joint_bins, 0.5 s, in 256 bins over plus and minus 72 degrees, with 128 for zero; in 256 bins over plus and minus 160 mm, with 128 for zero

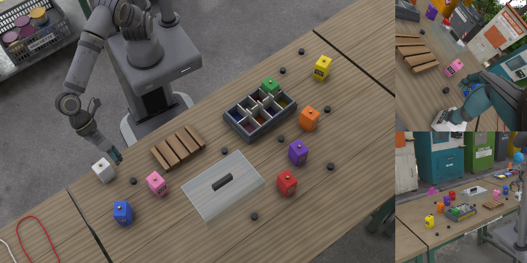R joints 31 26 -20 90 51 58 -89, 460 -273 117, 0 0 -100, 96 28 0, 58, tips 13 4 104, 20 74 105, 5 75 106. Torso joints 522. Base. Camera 1204 -217 1285, -50 16 -85, 46 88 -10

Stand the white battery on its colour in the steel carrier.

136 140 128 113 130 135 126 182 128 128 128 128 128 128 128 128 128 128 128 128 128
